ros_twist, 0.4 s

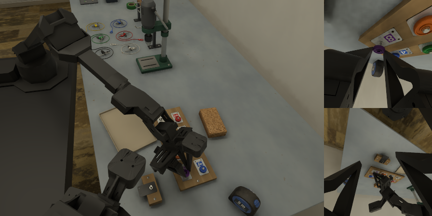R 318 -163 160, 17 20 -96, -77 64 0, 66. L 507 -44 41, 39 -45 -81, 76 65 0, 21. Camera 360 -272 612, 18 63 -76, 97 -22 4

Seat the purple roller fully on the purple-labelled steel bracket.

right_twist: {linear: {x: 0.000, y: 0.000, z: 0.000}, angular: {x: 0.00, y: 0.00, z: 0.00}}
right_gripper: {position: 0.066}
left_twist: {linear: {x: 0.004, y: 0.000, z: -0.009}, angular: {x: 0.00, y: 0.00, z: 0.00}}
left_gripper: {position: 0.011}
